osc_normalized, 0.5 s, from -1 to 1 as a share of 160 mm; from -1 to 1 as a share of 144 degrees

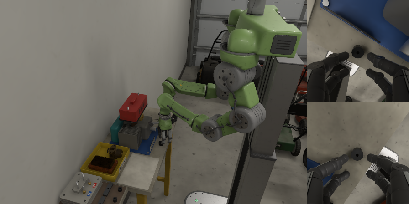R 388 -169 900, 0 0 -100, -86 -50 0, 34, tips 19 -25 146, 18 25 147, -18 25 147, -18 -25 147. L 372 12 898, -1 0 -100, 49 -87 0, 33, tips 18 25 146, 18 -24 146, -18 -25 147, -18 25 146. Base. Camera 156 1040 1771, 23 -83 -51, -96 -27 0

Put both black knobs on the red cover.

[0.007, 0.000, -0.139, 0.000, 0.000, 0.000, 0.58, 0.000, 0.032, 0.000, 0.000, -0.036, 0.001, 0.000, -0.041, 0.000, 0.000, 0.036, 0.000, 0.007, 0.005, -0.129, 0.002, -0.003, 0.000, 0.57, 0.000, -0.033, 0.000, 0.000, 0.034, 0.000, 0.000, 0.034, 0.002, 0.000, -0.034, 0.000, 0.000, 0.000, 0.000]
